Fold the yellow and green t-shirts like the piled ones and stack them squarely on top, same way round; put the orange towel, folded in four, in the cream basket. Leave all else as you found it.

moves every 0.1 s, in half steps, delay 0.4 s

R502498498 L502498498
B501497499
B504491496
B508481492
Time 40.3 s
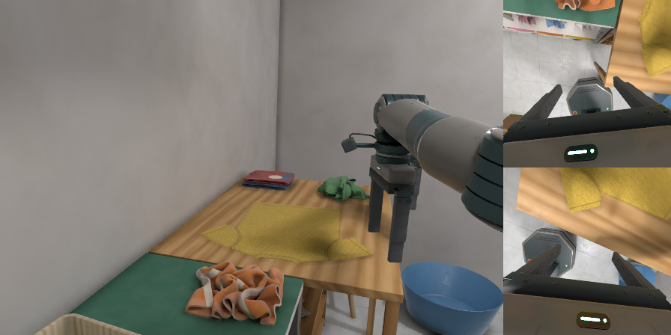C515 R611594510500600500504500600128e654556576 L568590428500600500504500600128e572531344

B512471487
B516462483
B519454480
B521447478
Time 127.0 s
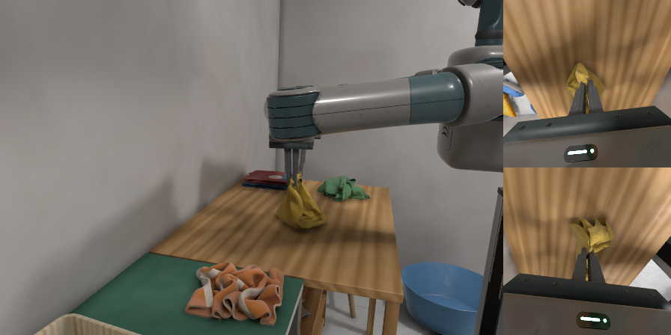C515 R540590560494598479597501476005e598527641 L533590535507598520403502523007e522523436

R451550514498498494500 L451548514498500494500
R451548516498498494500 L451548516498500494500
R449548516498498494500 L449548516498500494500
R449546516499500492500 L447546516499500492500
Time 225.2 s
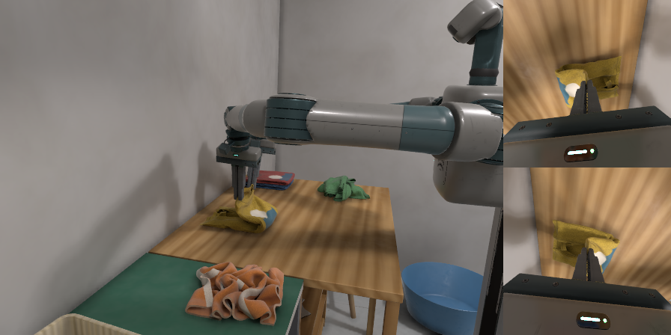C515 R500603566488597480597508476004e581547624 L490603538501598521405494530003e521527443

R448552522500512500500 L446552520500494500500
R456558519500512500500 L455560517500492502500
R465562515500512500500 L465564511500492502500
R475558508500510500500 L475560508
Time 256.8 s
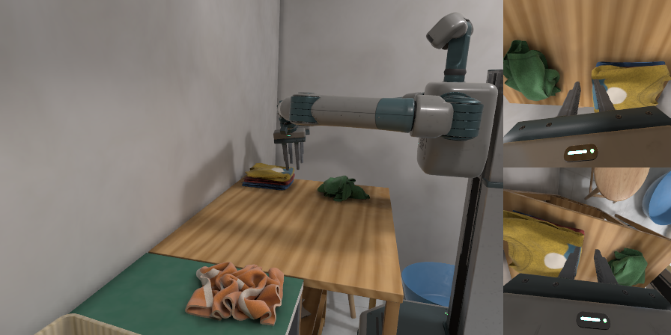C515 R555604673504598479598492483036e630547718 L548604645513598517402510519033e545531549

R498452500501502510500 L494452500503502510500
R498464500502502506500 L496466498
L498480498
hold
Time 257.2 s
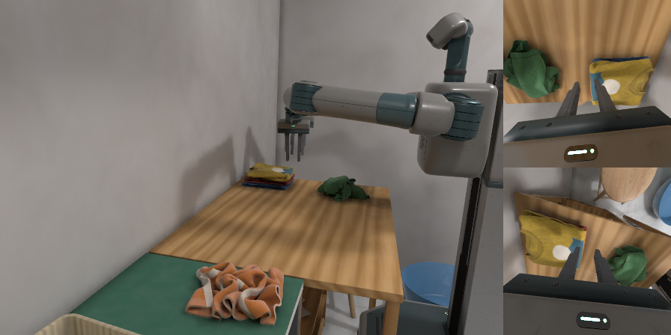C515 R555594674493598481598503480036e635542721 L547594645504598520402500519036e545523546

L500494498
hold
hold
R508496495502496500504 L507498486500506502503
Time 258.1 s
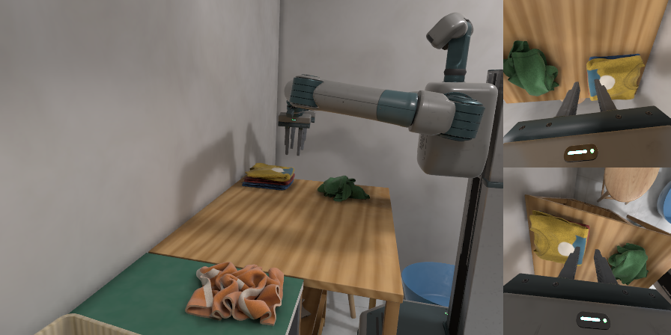C515 R555588674490598482598506480039e636539722 L547588645501598520402496521039e545518546

R545490483506468500500 L543498431493544508500
R545492485506468500500 L543498433493544508500
R545494483506468500500 L545498437493544508500
R545496483506466500500 L547498439494546506500
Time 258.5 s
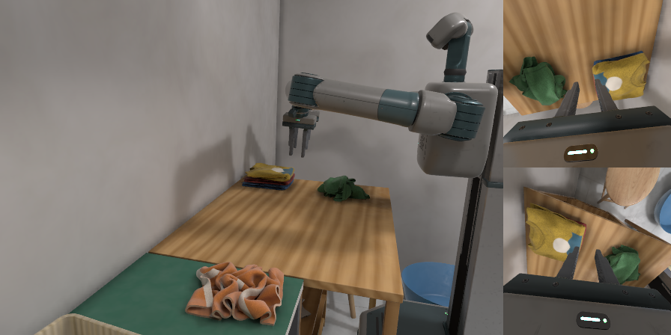C515 R558587673490598483599508488040e639539723 L550588638500598519406493534039e543517539

R545496483506466500500 L548498444492546505500
R547496484506464500500 L548498448492546505500e499488484
R548498482506462498500 L552500454492546505500
R548500482506462498500 L552502456494544506500
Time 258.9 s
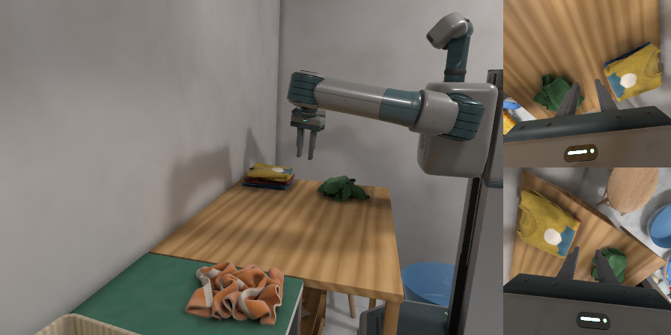C515 R565586670492599485599509506040e641538724 L557588628499599516418490556039e542515533

R546502479506460498500e506494502 L553506458494544504500
R546504479506460498500 L551508458494544504500
R546506477506458498500 L551512458492546503500
R548510476506456498500 L553516460492546503500
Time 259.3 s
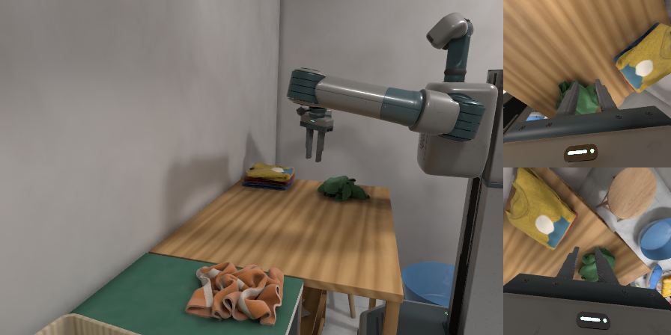C515 R574586668495599487596508528040e644538725 L565588618499599512438490578039e542513529

R546512473506456496500 L553518462492546501500
R546514471506456496500 L553520464492544501500
R544516471504456496500 L553522466494542502500
R542516471504454496500 L553524468494542502500
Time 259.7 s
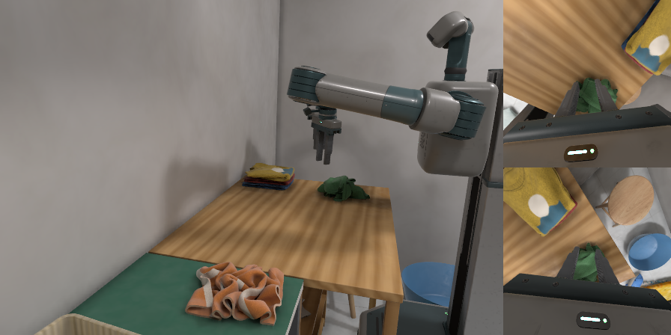C515 R581587665498599490587507549040e645537726 L574590612499600509459492591039e541512528

R542518471504454494500 L552524472494542502500
R540518471506456494500 L550524476494540500500
R534516475504462494500 L544522479494534500500
R528512480504470496500 L533516484496526500500
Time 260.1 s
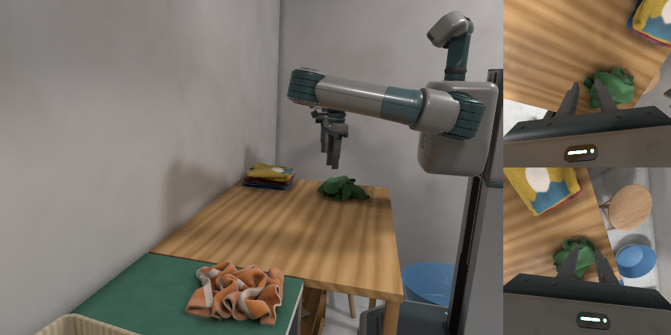C515 R588589661501600493572504569040e644538725 L582593607499600505483495598039e541514530

R519506487502482498500 L523510490498516500500
hold
hold
L502498496500502500500
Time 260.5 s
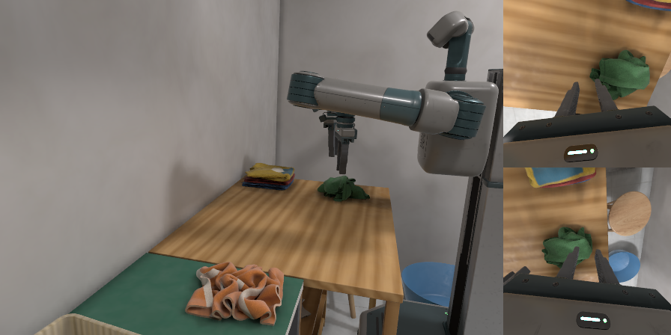C515 R594592657505600497554500584040e642540724 L590597603499600502506498600039e542516533

hold
L500498498
hold
L502500500500496500490
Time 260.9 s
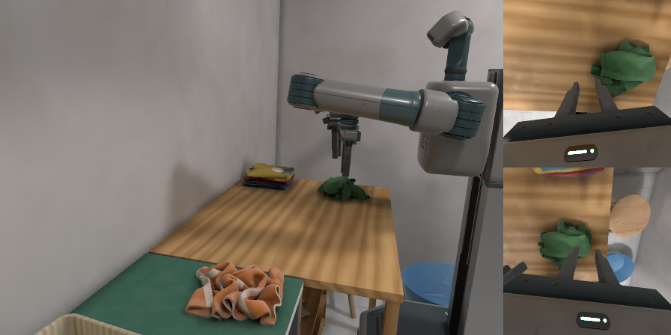C515 R596593655506600498547499588040e641541724 L592599602500600501513499599039e542517535

R502496502 L504502504500488500500
R501494510 L505506510500478500500
R503490516 L507510519500468500500
R504488522 L508512525500460500500
R504488522 L508512527500456500500
R504488524500498500500 L508514529500456500500
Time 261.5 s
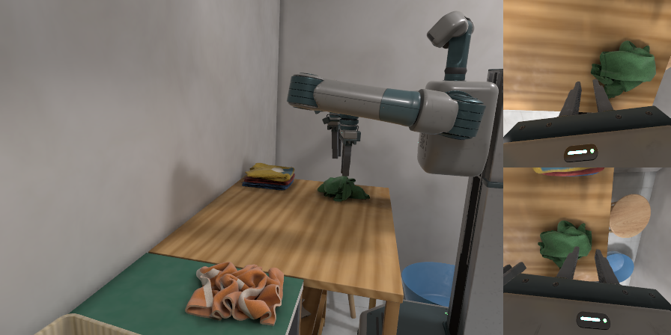C515 R596593655506600498547499588040e641541724 L592599602500600500511500599029e542517535

R504488522 L508514527500456500500
R504488524 L510514527500456500500
R504488522 L510512529500454500500
R504488524 L510512529500454500500
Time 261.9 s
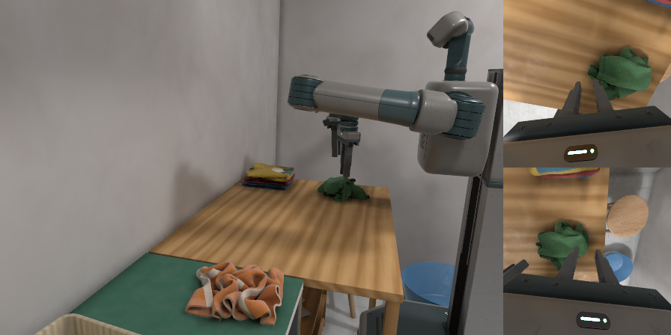C515 R597592659506600498547499588040e644540725 L593601606500600500492500600029e543519539

R504486524 L510514529502454500500
R504488522 L508512525502458500500
R503490516 L506510521502466500500
R501492510 L505506514500476500500
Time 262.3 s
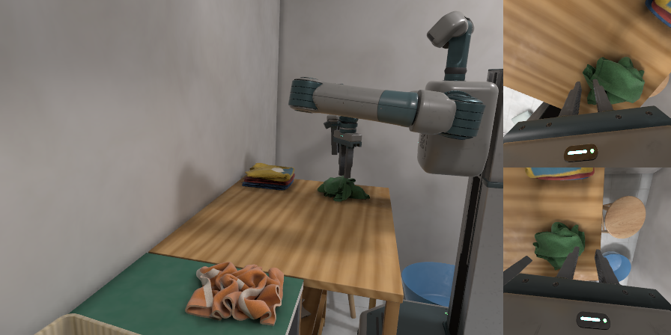C515 R597590663506600498546499589040e648539727 L595603610500600499467501594029e544520544

R502494506 L504504506500486500500
hold
hold
hold
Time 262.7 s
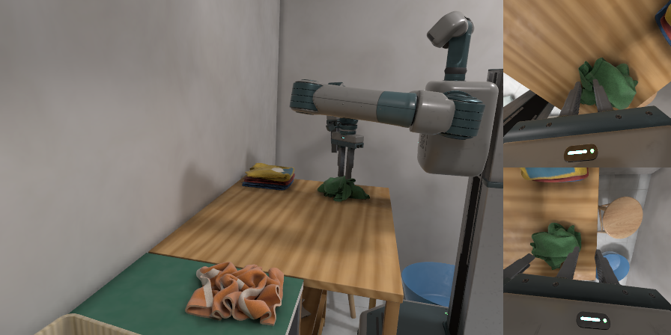C515 R598589667506600498546499589040e651538728 L596605615500600500446500584029e546522548

hold
L500504498
L502510498
L502520496
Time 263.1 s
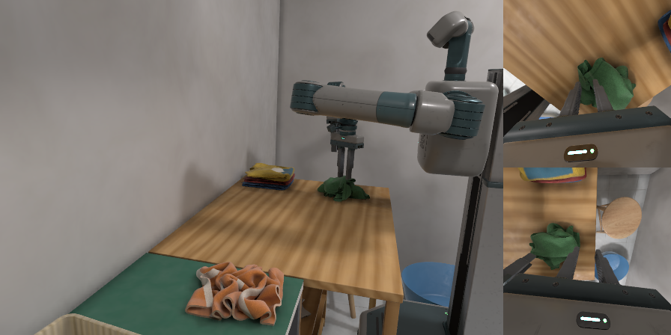C515 R598588668506600498546499589040e652538728 L596606616500600499441500580029e546523550

L504526494
L507530492
L509532491502500500500
L511532489
L513530485
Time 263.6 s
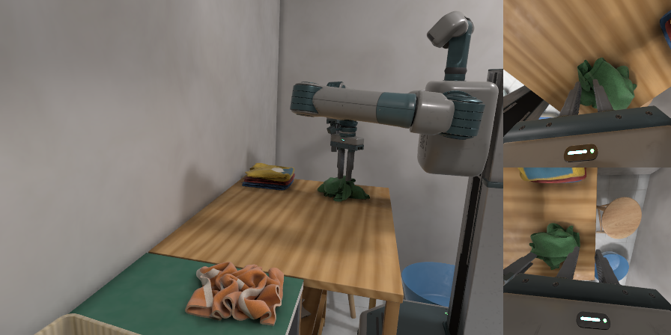C515 R598588668506600498546499589040e652538728 L596608616500600500441500580029e546524550

L513522485
L513516487
hold
hold
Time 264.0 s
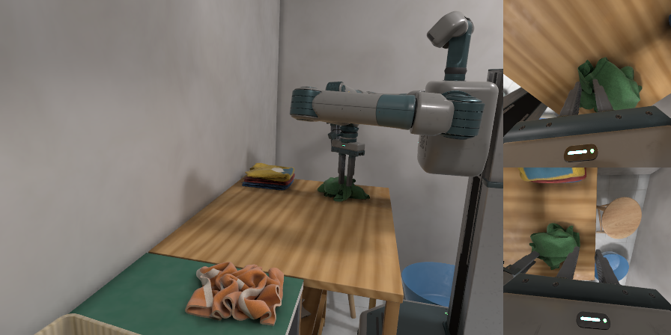C515 R598588668506600498546499589040e652538728 L597613615500600500441500580029e546528550

hold
hold
hold
hold
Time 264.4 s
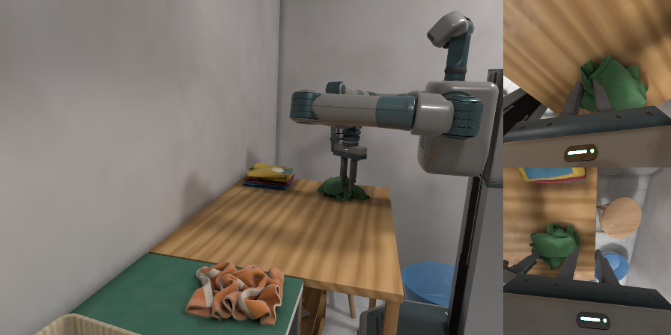C515 R598588668506600498546499589040e652538728 L599616613500600500441500580029e546530550

hold
L502512498
L502522500500502502500
L502522500
hold
L500504498500500500500
L500500498
hold
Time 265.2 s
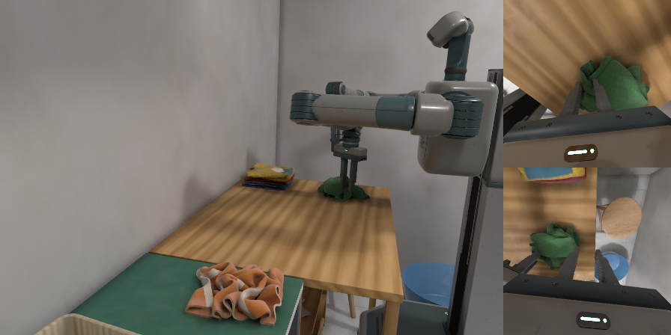C515 R598588668506600498546499589040e652538728 L599618613500600500441500581029e546531550

hold
hold
hold
hold
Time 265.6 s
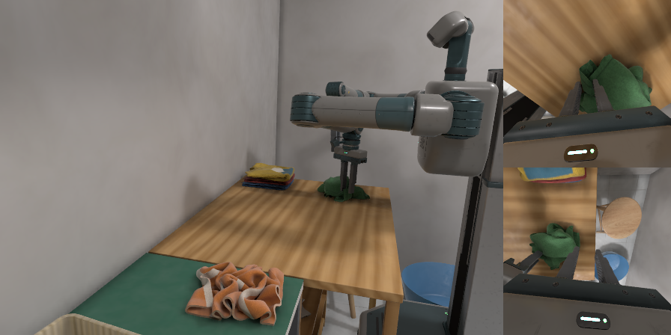C515 R598588668506600498546499589040e652538728 L599620613500600500441500581029e546532551

hold
L500498498500500500485
hold
hold
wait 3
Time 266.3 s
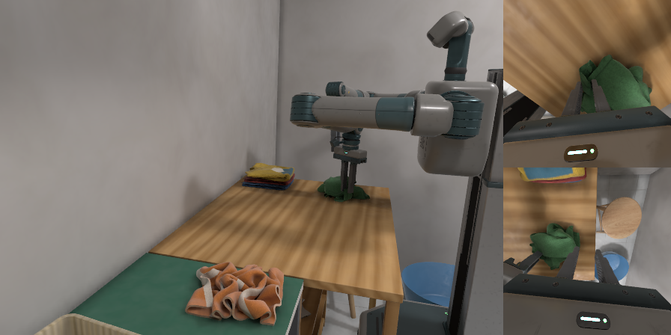C515 R598588668506600498546499589040e652538728 L599620614500600500441500581015e546532551

hold
L502500498500500500485
hold
hold
L500498498
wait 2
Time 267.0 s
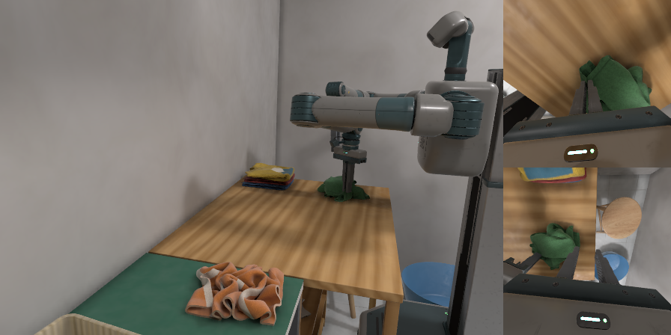C515 R598588668506600498546499589040e652538728 L599620614500600500441500581006e546532551

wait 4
R500496496498504500500 L500484496
R498496494498508500500 L500468494
R495494492496514500500 L499446488
R493492487496518500500 L497428484500498500500
R491490487494522500500 L496418480
R491490485494522502500 L494412477
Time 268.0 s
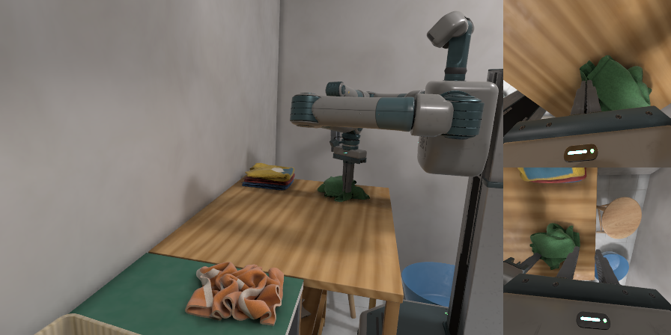C515 R598588668506600498546499589040e652538728 L599620614500600500441500581002e546532550

R491490487494522502500 L492412473500500500500
R491490487494522502500 L492412473500502500500
R491490487494522500500 L488412471
R491490485494522500500 L484414469500504500500
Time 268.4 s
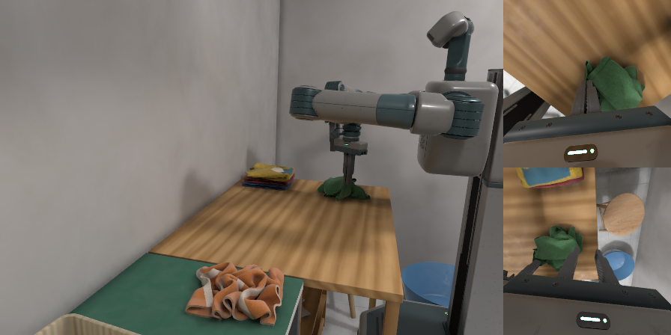C515 R597588667506600495553501585040e652538728 L598611612500600500441500581002e545525548

R491490485494522500500 L482416467500506500500
R491490485494522500500 L479418464500508500500
R489490487494522500500 L477418464500508500500
R489492487496520500500 L475420462500508500500
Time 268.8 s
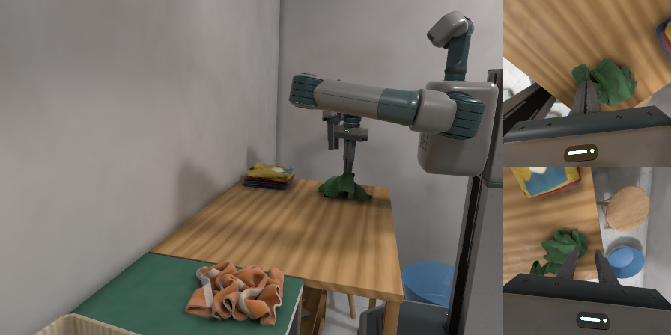C515 R595586665505599490564504577040e652538728 L597596608500600500441500581002e544516542

R489492487496520500500 L473422460498510500500
R491492485496520500500 L471422458498510500500
R491490485494520500500 L469424456498512500500e505464436
R491492487494518500500 L469428456500512500500
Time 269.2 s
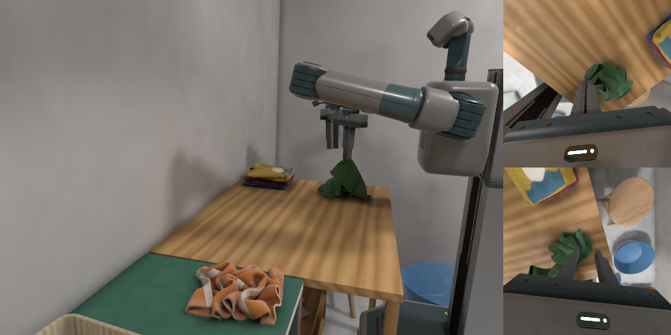C515 R593585663504599486573506568040e651538728 L593582603500600501444499583002e543508534

R493492487496516500500 L473438462500512500500
R495494490498512500500 L478450468500510500500
R496496494 L486470479
R498498496
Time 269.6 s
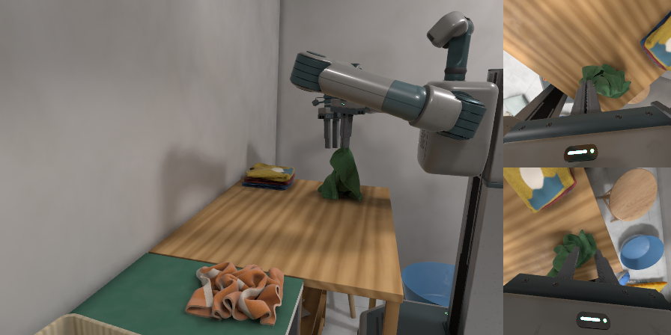C515 R591584661503599484580508559040e650538727 L588570597500600500449500586002e544502524

R500498498
hold
hold
hold
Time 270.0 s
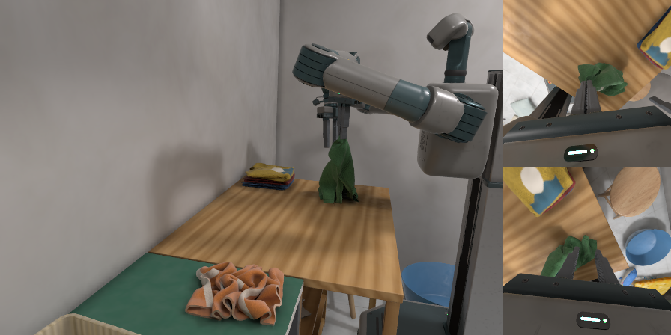C515 R590583660502598482584509553040e650539727 L584561591500600500454500589002e544498516

hold
L502498498
hold
hold
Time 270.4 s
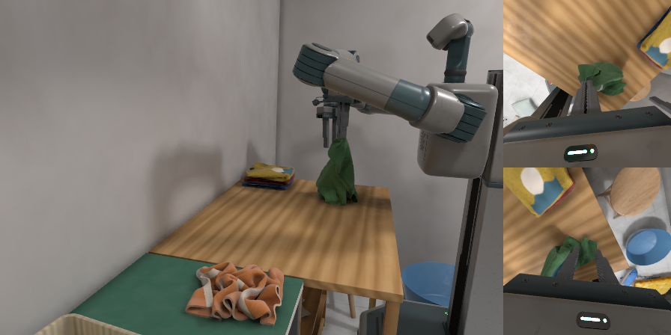C515 R590583660502598481585509553040e650539727 L584561591500600500454500589002e544498516

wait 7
R502490498e500488500 L500490496e500492500
R502478498e500476500 L500478496e500480500
R502462498e498460500 L502462498e500466500
R502448496e496454500 L502448498e500456500
R500434496e494446498 L502434498e502446500
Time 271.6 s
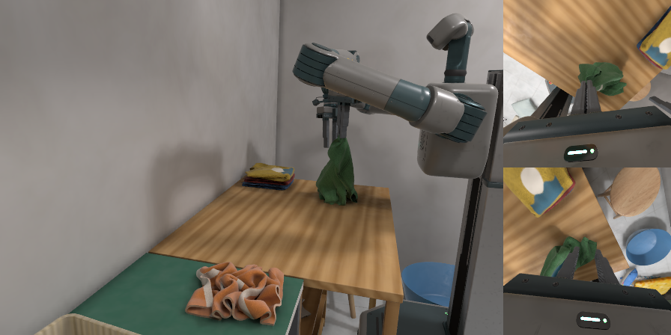C515 R590583660502598481585509553040e650539727 L584561591500600500454500589002e544498516

R500434496e494444498 L502434498e500444500
R500434498e496442500 L502436496e500444500
R502442498e498444500 L502444496e498448500
R502442498e498446500 L502444496e498448500
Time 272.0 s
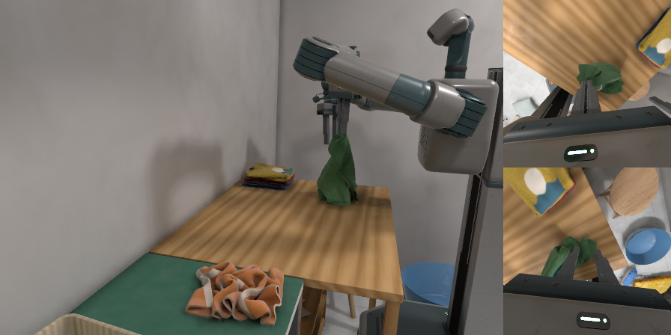C515 R590579660502598482585508553040e650533727 L584556591500600500454500589002e545493516

R502440496e498444500 L500440498e498446500
R502438496e498442500 L500440498e498444500
R500436496e498440500 L502438498e500442500
R500442498e498446500 L502444496e498448500
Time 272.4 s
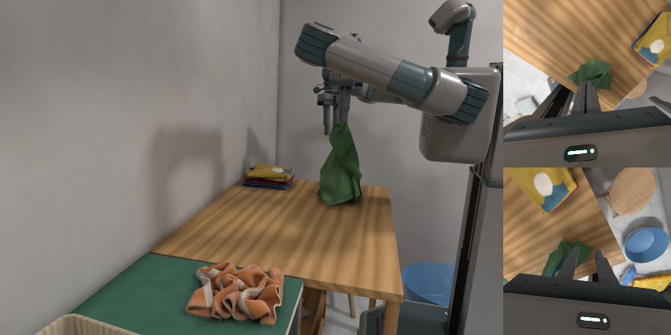C515 R590568660502598482585509553040e649524727 L584546591500600500454500589002e545484516

R500442498e498446500 L502440496e500446500
R502446498e498448500 L502444496e498450500
R502444496e498446500 L502442498e498448500
R502444496e498446500 L502444496e498448500
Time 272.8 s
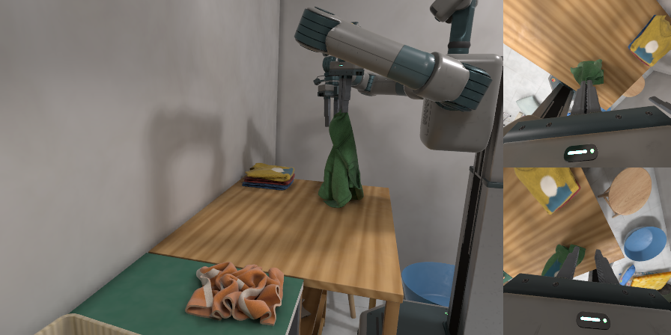C515 R590559660502598481585509553040e650515727 L584537591500600500454500589002e545474516

R502450496e498448500 L502450496e498450502
R502460498e500458500 L502462496e496462502
Re500474500
hold
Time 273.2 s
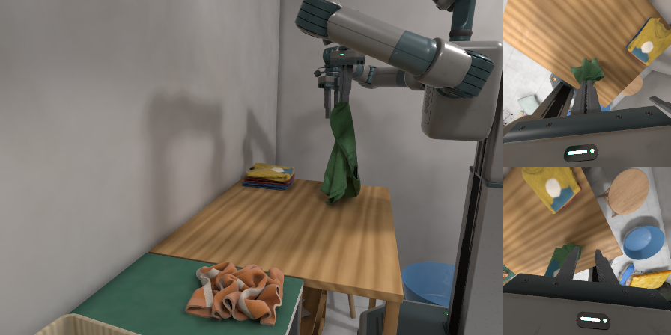C515 R590550660502598481585509553040e650506727 L584528591500600500454500589002e545465516

L500496498
hold
R500496496
hold
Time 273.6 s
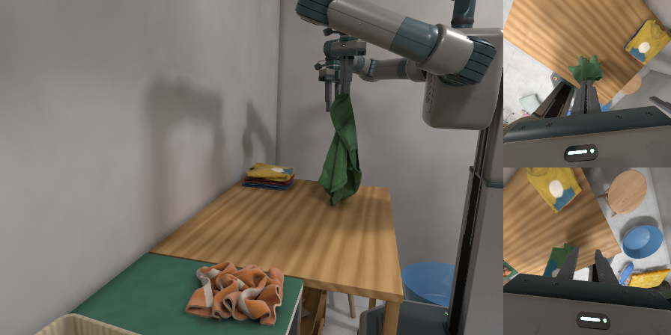C515 R590544660502598481585509553040e650498727 L584521591500600500454500589002e544458516

hold
hold
hold
hold
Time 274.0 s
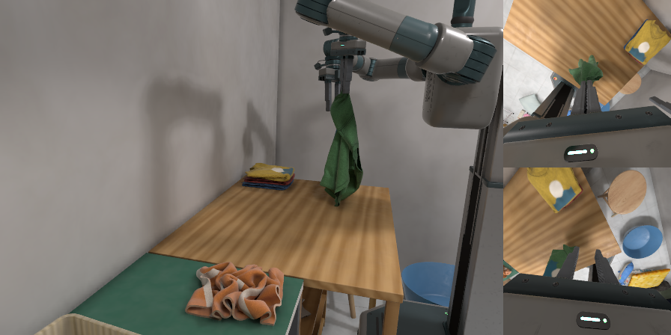C515 R590543660502598481585508553040e650498727 L584521591500600500454500589002e544458516

hold
hold
hold
hold
